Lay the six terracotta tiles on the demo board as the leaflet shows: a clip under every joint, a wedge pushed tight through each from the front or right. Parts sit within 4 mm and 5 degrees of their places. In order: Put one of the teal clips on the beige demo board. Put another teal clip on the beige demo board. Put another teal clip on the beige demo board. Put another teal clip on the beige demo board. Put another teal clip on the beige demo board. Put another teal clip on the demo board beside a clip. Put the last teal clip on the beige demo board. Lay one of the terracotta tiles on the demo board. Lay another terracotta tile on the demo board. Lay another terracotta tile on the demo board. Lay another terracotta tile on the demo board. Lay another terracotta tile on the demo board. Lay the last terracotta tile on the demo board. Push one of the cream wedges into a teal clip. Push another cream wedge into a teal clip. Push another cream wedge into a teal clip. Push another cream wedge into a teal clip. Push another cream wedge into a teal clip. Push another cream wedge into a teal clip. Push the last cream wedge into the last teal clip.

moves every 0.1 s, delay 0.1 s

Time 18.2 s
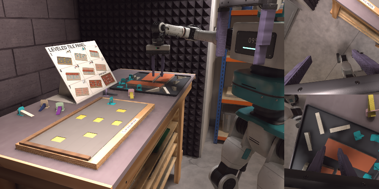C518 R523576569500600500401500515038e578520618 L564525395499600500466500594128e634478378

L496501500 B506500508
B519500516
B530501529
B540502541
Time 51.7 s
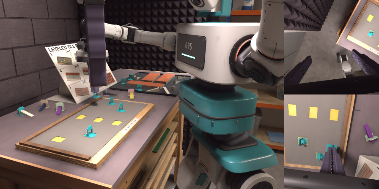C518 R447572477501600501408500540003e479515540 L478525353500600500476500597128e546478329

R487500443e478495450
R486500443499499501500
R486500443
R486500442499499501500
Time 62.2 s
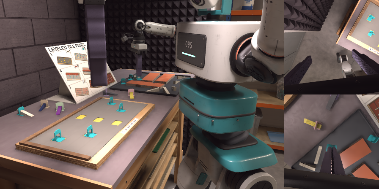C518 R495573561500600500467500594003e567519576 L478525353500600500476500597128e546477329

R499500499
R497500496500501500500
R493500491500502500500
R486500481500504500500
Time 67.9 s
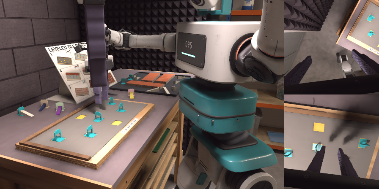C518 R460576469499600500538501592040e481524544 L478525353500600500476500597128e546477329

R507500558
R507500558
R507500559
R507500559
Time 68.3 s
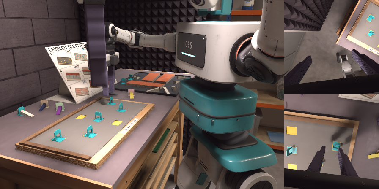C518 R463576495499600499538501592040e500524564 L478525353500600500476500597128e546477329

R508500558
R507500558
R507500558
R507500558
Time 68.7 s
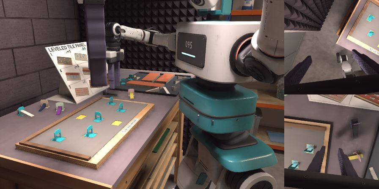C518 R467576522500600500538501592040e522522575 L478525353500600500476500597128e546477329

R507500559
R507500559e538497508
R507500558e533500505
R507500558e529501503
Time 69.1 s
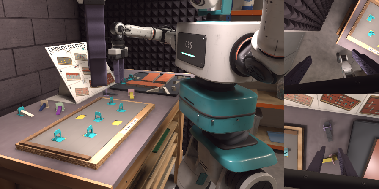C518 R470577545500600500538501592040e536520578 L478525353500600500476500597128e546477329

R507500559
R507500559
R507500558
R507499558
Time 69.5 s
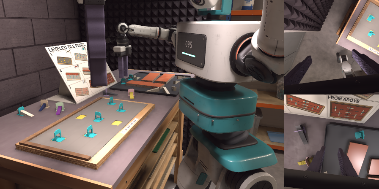C518 R473577574500600499538501592040e548520579 L478525353500600500476500597128e547477329

R507499559
R506500558e498501500
R506500558e493502500
R506500556e488502500
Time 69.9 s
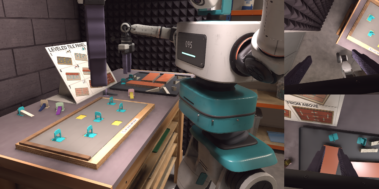C518 R477576597500600499539501592040e549519579 L478525353500600500476500597128e547477329

R505500552
R503503542
R503506532
R501507519
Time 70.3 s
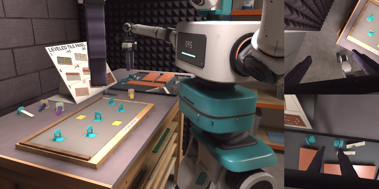C518 R480577621500600499539501592040e540520579 L478525353500600500476500597128e547477329

R499506509
hold
hold
R500500500
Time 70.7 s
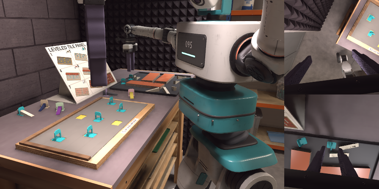C518 R480579625500600500538500592040e539520579 L478525353500600500476500597128e547477329

hold
hold
hold
hold
R499502500500501500484
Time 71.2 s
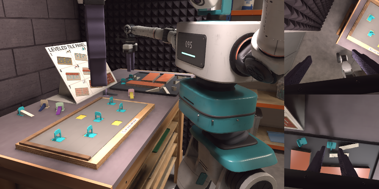C518 R480579625500600500538500592040e539520579 L478525353500600500476500597128e546477329

R499505500
R499510500
R500514499
R500516499
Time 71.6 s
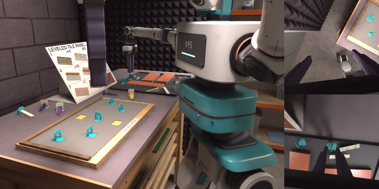C518 R480583625500600500539500592024e539520579 L478525353500600500476500597128e546477329

R500515500
R500511500
R500506500
hold
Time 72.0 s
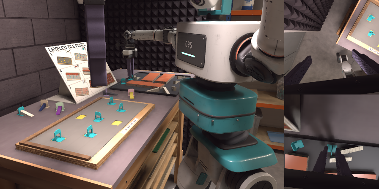C518 R480588625500600500539500592024e539520579 L478525353500600500476500597128e546477329

R500501500
R500500500500500500476
hold
hold
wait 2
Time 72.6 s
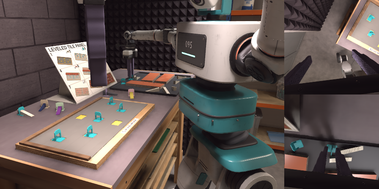C518 R480589625500600500539500592004e539520579 L478525353500600500476500597128e546477329

hold
hold
R500497500
R500491500
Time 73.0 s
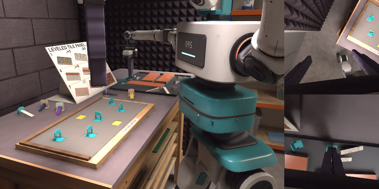C518 R480588625500600500539500592003e539520579 L478525353500600500476500597128e546477329

R500483500
R500476500
R500474500
R500475500
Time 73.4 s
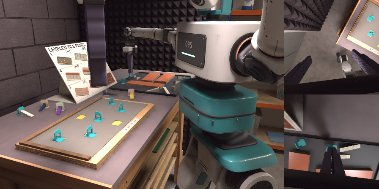C518 R480580625500600500539500592003e539519579 L478525353500600500476500597128e546477329

R500482500
R500489500
R500495500
hold
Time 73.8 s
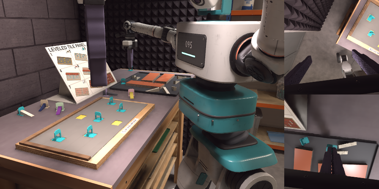C518 R480573625500600500539500592003e537519579 L478525353500600500476500597128e546477329

hold
R498500495e501504501
R497500488
R495500478
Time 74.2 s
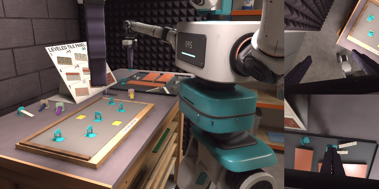C518 R479573623500600500539500592003e539520579 L478525353500600500476500597128e546477329

R493500467
R489500456499499500500
R487500448
R487500444
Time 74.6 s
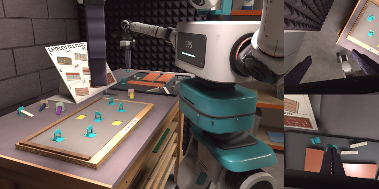C518 R475573607500600501538499592003e544519579 L478525353500600500476500597128e546477329

R487500443e500502500
R487500443e495503500
R486500443499499500500e488504500
R486500443
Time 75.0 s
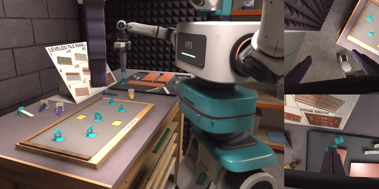C518 R469573582500600501538499592003e542520579 L478525353500600500476500597128e546477329

R486500443
R486500443
R486500444499499500500
R487500444
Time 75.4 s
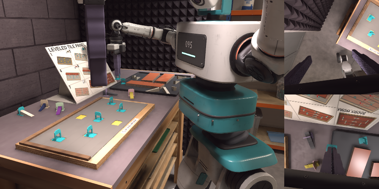C518 R463573557500600501538499593003e532521578 L478525353500600500476500597128e546477329

R487500443
R487500443
R487500444
R486500444499499500500
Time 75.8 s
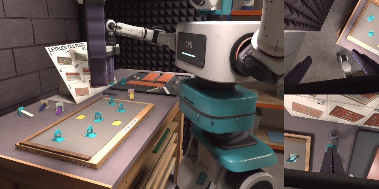C518 R457573531500600501537499593003e514522572 L478525353500600500476500597128e546477329

R486500444e457501477
R487500444e458499474
R487500444
R486500444
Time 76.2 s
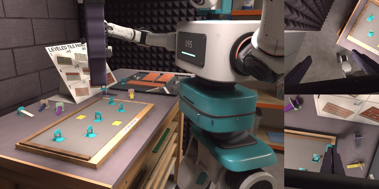C518 R451573506500600500536499593003e495523560 L478525353500600500476500597128e546477329

R486500444
R487500444500499500500
R487500445
R487500446
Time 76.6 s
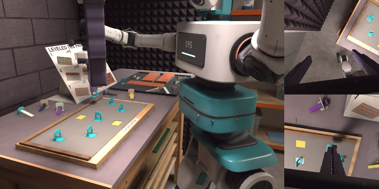C518 R446573484501600501536499593003e483523546 L478525353500600500476500597128e546477329

R488500449
R490502457499499501500
R492505467
R494512480
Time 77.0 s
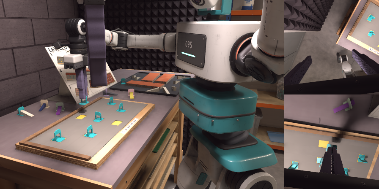C518 R440573460501600501535499594003e472523524 L478525353500600500476500597128e546477329

R497518490
R499515496
R500510499
hold
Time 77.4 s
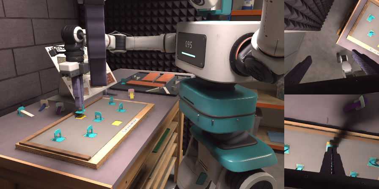C518 R439579456500600500535500594003e471526522 L478525353500600500476500597128e546477329

hold
hold
R500500500
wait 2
R500502500500501500500
R500504500500502500500
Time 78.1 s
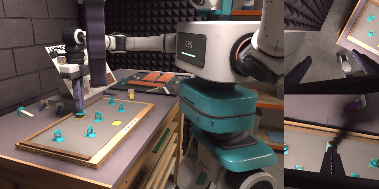C518 R439580456500600500535500594003e471526522 L478525353500600500476500597128e546477329

R500507500
R500509500
R500508500
R500506500500501501500
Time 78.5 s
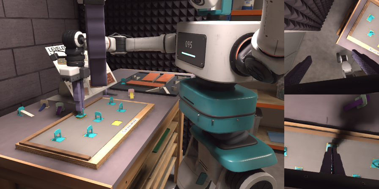C518 R439584456500600500536500593003e472528522 L478525353500600500476500597128e546477329

hold
R500501500500500500500
hold
hold
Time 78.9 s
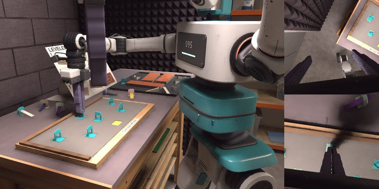C518 R439585456500600500537500593003e472528522 L478525353500600500476500597128e547477329

R500501500500500500531
hold
hold
hold
hold
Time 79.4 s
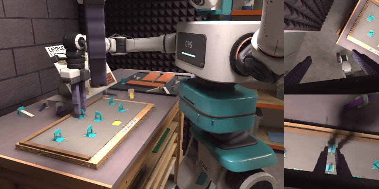C518 R439585456500600500537500593034e472528522 L478525353500600500476500597128e546477329

hold
hold
hold
R500495500
R500489501
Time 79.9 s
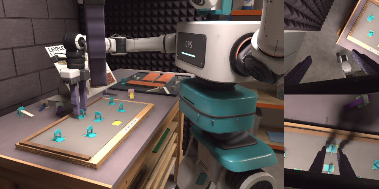C518 R439585456500600500537500593034e472528522 L478525353500600500476500597128e546477329

R501484506500499500500
R503482513500499500503e503488512
R505486524500498500500
R507493535500497500506
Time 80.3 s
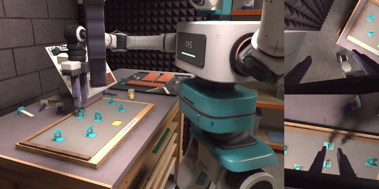C518 R440577462499600500535500594034e473524528 L478525353500600500476500597128e546477329

R509497545500496499500
R511499552500496499500
R512500555500496500500
R512500555500495500500
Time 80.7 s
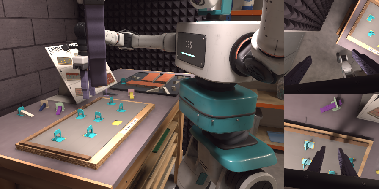C518 R444576481499600499530501595040e480524542 L478525353500600500476500597128e546477329

R512500555501495499500
R511500556501495499500
R511501556501495499500
R512501556500496499500
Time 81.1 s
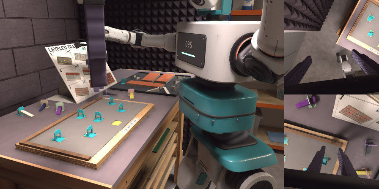C518 R450577509500600500522500598040e500524564 L478525353500600500476500597128e547477329

R512500555500496500500
R512499556501495500500
R512500556501495500500
R511500556501496500500
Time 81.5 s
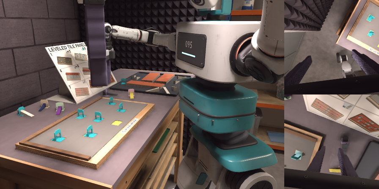C518 R455576531500600500515500599040e514523572 L478525353500600500476500597128e547477329

R511500556501496500500
R511500555500495499500
R511500555500495499500
R512500556501495500500e525499505
